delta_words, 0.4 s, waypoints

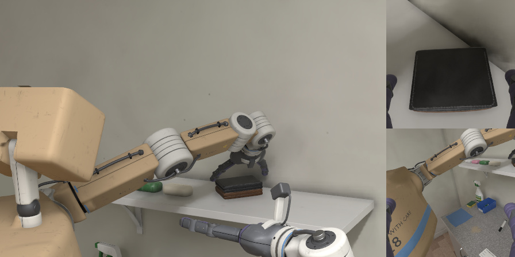R 34 354 986, -52 7 85, 83 28 48, 126, tips 0 -74 146, 0 74 147. L 100 468 1706, -17 68 72, 97 1 23, 126, tips 0 74 147, 0 -74 147. Camera 525, -1 19 98, 100 6 0

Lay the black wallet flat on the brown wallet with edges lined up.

R right 0 L right 13 up 47 near 50t500500500i500500500
